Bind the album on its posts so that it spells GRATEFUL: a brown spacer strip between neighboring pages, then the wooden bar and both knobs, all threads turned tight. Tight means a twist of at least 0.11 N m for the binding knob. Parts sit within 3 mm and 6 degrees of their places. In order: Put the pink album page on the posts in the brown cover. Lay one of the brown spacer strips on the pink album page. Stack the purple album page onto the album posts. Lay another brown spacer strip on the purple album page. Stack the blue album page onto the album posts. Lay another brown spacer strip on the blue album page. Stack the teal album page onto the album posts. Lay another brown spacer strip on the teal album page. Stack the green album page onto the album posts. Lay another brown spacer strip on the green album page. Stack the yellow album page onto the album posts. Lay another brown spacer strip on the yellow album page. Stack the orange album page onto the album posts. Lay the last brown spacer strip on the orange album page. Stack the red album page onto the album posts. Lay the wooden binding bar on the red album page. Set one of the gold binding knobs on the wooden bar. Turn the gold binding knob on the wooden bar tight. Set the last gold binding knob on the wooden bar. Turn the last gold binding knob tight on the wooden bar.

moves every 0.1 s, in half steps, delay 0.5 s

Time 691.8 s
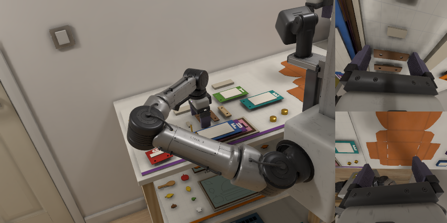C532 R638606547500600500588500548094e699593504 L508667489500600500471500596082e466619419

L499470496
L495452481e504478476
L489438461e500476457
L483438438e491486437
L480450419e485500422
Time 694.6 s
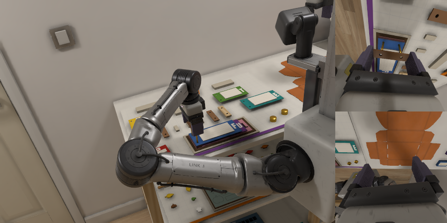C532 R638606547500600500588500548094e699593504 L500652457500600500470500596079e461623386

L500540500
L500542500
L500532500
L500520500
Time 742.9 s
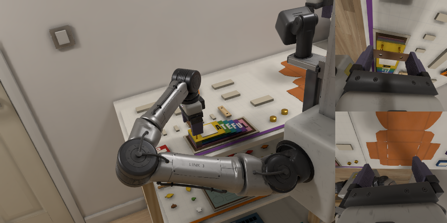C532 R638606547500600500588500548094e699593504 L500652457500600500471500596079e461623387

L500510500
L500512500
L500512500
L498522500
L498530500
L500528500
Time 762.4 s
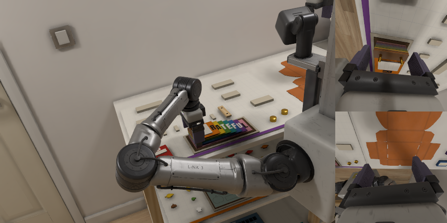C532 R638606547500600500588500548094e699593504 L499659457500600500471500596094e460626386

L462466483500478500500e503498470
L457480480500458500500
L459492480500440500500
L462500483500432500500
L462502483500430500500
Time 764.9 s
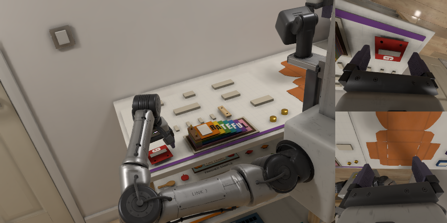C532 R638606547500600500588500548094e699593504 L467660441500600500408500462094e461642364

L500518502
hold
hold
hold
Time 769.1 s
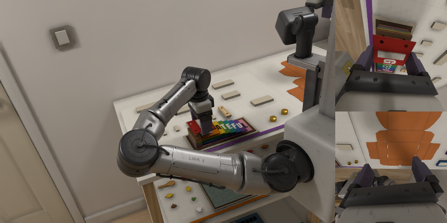C532 R638606547500600500588500548094e699593504 L508653459500600500471500596079e462620392

L500514500
L500508500
hold
hold
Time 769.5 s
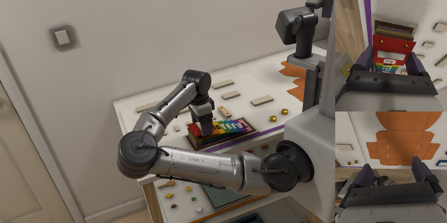C532 R638606547500600500588500548094e699593504 L508656459500600500471500596079e462622393

L500500500500500500515
hold
hold
hold
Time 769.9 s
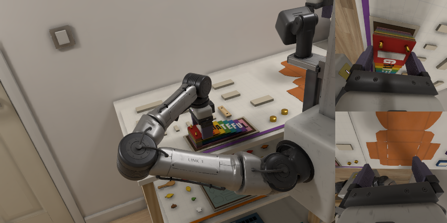C532 R638606547500600500588500548094e699593504 L508658459500600500471500596079e461623393

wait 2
L500498500
L500486500e504488499
L501474504e508480501
L511466518
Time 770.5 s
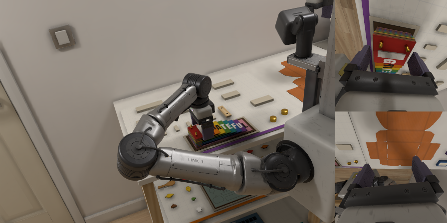C532 R638606547500600500588500548094e699593504 L508658459500600500471500596094e461623393

L524466535
L540478558
L551492576
L556500583e536462594
L558500584
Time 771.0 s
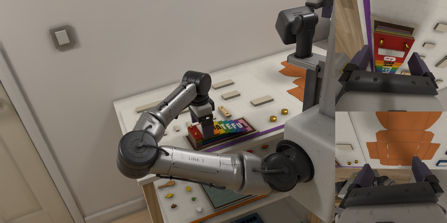C532 R638606547500600500588500548094e699593504 L508654460500600500471500596094e463619394

L559504582
L555510579
L543524565e536494569
L532538548
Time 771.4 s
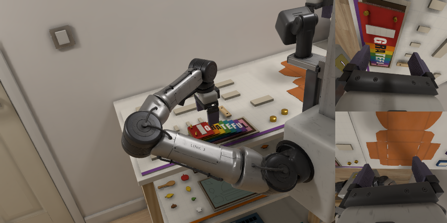C532 R638606547500600500588500548094e699593504 L517650474500600500471500596094e468611412

L518538526
L506528511
L501518504
L500512500
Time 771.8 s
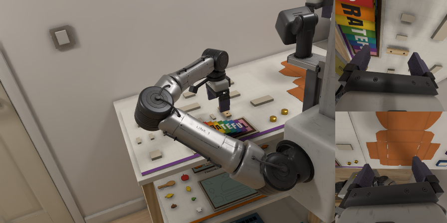C532 R638606547500600500588500548094e699593504 L529652491500600500471500596094e477607431

L500506500
L500504500
hold
hold
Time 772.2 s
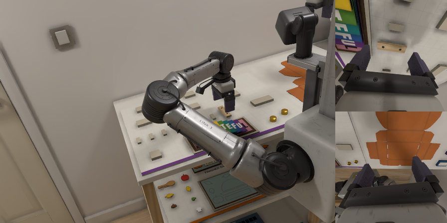C532 R638606547500600500588500548094e699593504 L532659497500600500471500596094e478610436

hold
L500514500
L500528500
L500530500
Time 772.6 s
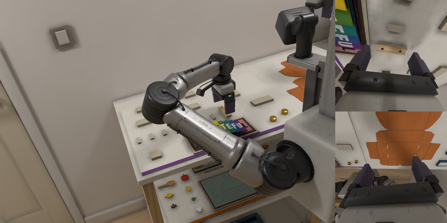C532 R638606547500600500588500548094e699593504 L533661497500600500471500596094e478610436

L500526500
L500514502
L500504500e504494501
hold
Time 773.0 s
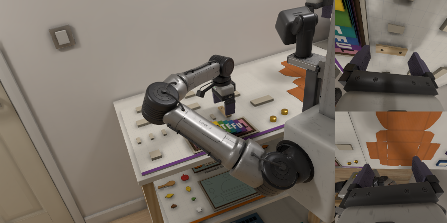C532 R638606547500600500588500548094e699593504 L532664497500600500471500596094e478612436

L500500500500500500479
hold
hold
hold
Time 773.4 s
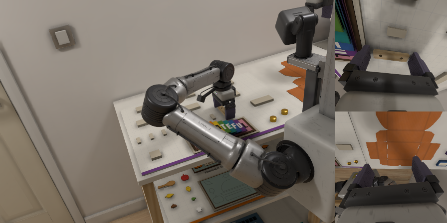C532 R638606547500600500588500548094e699593504 L532667497500600500471500596094e477613437

hold
hold
L500498500
L500484500
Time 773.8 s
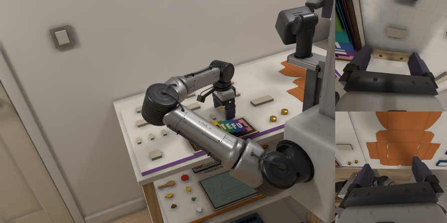C532 R638606547500600500588500548094e699593504 L532667497500600500471500596084e477612437

L499464496500500500490
L485440483
L469426466
L451438445e475484426
L438464426e463500410
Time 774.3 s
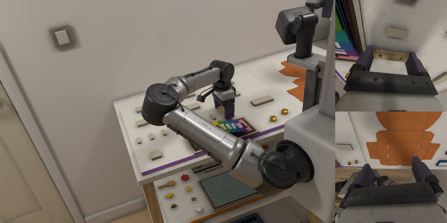C532 R638606547500600500588500548094e699593504 L533667497500600500471500596079e478612437

L432484417e454518402
L428496414e455530399
L426500414e461538398
L430502416e467544401
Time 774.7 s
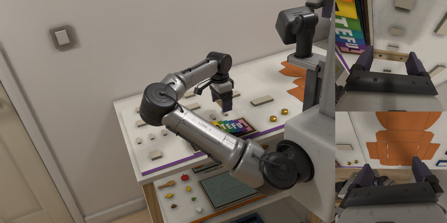C532 R638606547500600500588500548094e699593504 L528653492500600500471500596079e474608426

L440500428e477540415
L451500443
L468502464
L483502481
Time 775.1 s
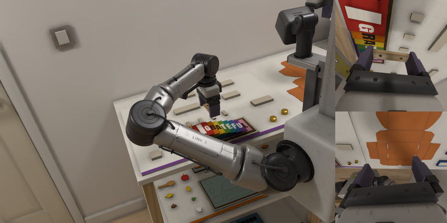C532 R638606547500600500588500548094e699593504 L511650471500600501471500596079e465614403

L493504493
L498506498
L498506500
L500504500
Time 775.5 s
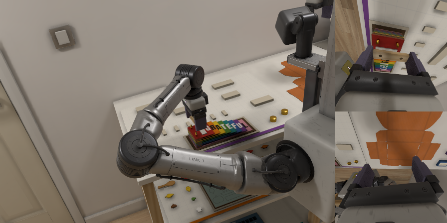C532 R638606547500600500588500548094e699593504 L501650458500600500471500596079e462622388

hold
L500502502
hold
L500502500
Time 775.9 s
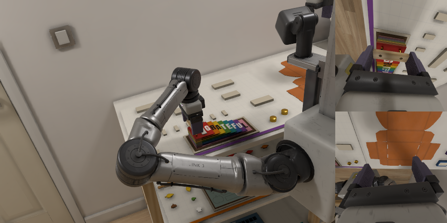C532 R638606547500600500588500548094e699593504 L500651457500600500471500596079e461623387

hold
hold
hold
L500504500
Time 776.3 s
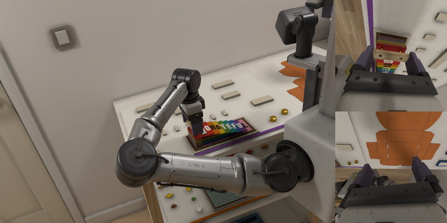C532 R638606547500600500588500548094e699593504 L500651457500600500471500596079e461623387

L500510500
L500514500
L500514500
L500516500
L500518500
L500512500
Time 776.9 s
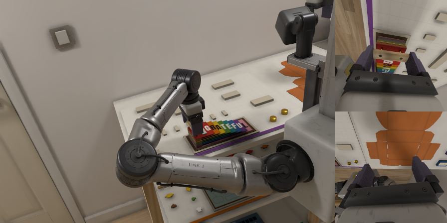C532 R638606547500600500588500548094e699593504 L500652457500600500471500596079e461624387

L500504500
hold
hold
L500500500500500500515
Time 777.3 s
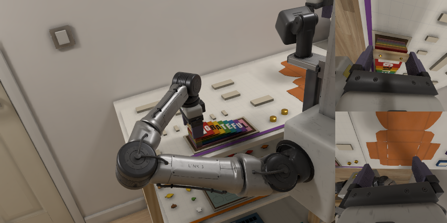C532 R638606547500600500588500548094e699593504 L500656457500600500471500596079e460625387

hold
hold
hold
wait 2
L500492500
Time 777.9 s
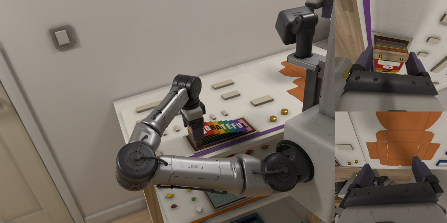C532 R638606547500600500588500548094e699593504 L500657457500600500471500596079e460626386

L502478500
L511468504500498500460
L531464508500496500460e513464521
L554472514500484500460e517454531
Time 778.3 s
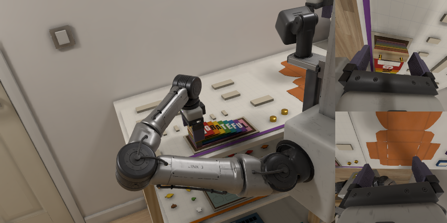C532 R638606547500600500588500548094e699593504 L500657457500600500471500596094e460626386

L578486518500464500460e522448547
L590498520500446500460e529442556
L592500520500438500468e535438557
L592500520500436500500e542436558
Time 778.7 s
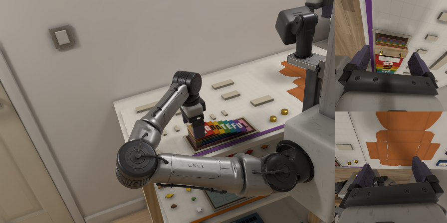C532 R638606547500600500588500548094e699593504 L501652457500600500470500595094e462621389

L592502520500434498500e551436558
L592500520500434498500e557434555
L592500520500434498500e566434552
L592502520500434498500e574436550
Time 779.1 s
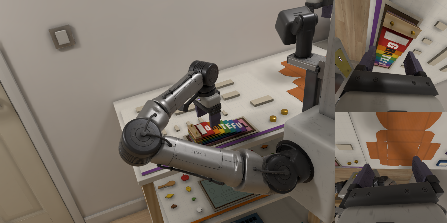C532 R638606547500600500588500548094e699593504 L519649461499600500442500582061e468608400

L591504522500434500500e581438549
L590510522500436500500e587442546
L588524520502436498500e590450544
L582532519502442498500e586462544
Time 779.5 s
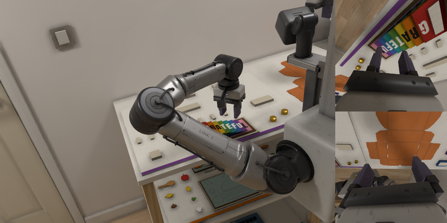C532 R638606547500600500588500548094e699593504 L539649466499600500410500544042e480594413

L572536517500456498500e567484555
L556532514500472498500e541502552
L537522509
L520514504
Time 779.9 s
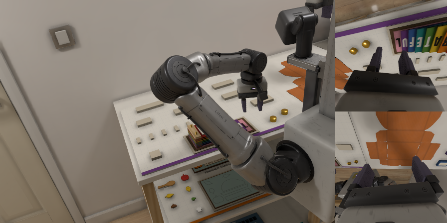C532 R638606547500600500588500548094e699593504 L558651471499600499400499496042e500581424

L506512501
L500510500500500500500
L500506502
hold
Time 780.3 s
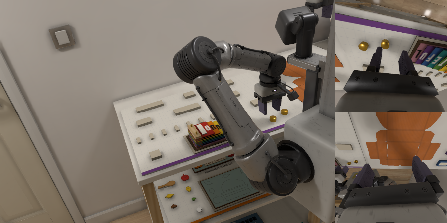C532 R638606547500600500588500548094e699593504 L573658474500600500405500468042e511579434

hold
hold
L502518500
L504536503500498500500
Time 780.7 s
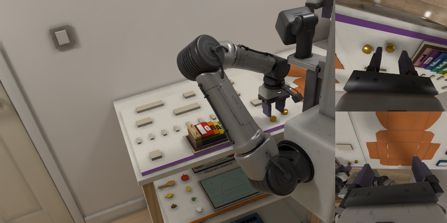C532 R638606547500600500588500548094e699593504 L574660475500600500405500468042e512579435

L501538504
L500532502500498500476
L500518500500500500500
hold
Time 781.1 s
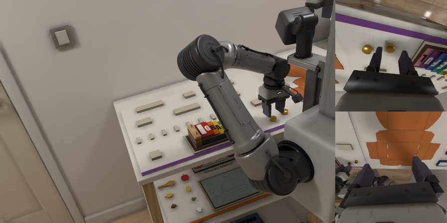C532 R638606547500600500588500548094e699593504 L574662475500600500405500468042e512580436

L500500500
hold
hold
L500498500
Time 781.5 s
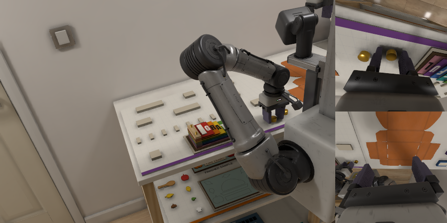C532 R638606547500600500588500548094e699593504 L575669475500600500406500467042e514581440

L498484500
L494466499500498500500
L471452491500492500490e472488454
L444446482500484500500e453488431
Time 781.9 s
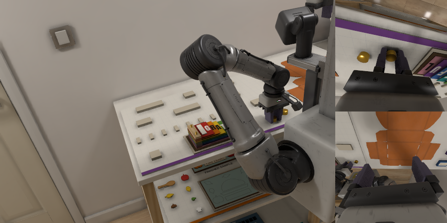C532 R638606547500600500588500548094e699593504 L575669475500600500406500467024e514581440

L421444474500468500500e429502422
L410448470500452500500e417518420
L404456471500444500500e412532421
L400466470498442502500e421536417
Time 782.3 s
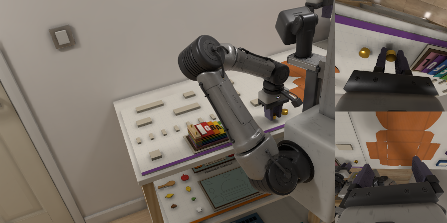C532 R638606547500600500588500548094e699593504 L572662475500600500407500464024e510580435

L396480467498442502500e423546419
L395490465500444502500e427554418
L392494467500444502500e431564423
L392494469500442502500e439568422
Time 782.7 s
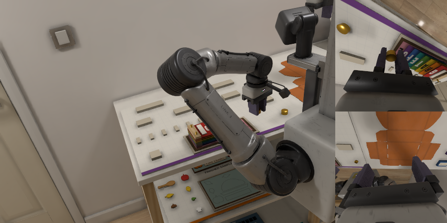C532 R638606547500600500588500548094e699593504 L553651468501600501423501436024e493583417

L392496469500442500500e444576427
L396496467500446502500e456572429
L410496472498460502500e472556440
L429496479498476502500e484540454
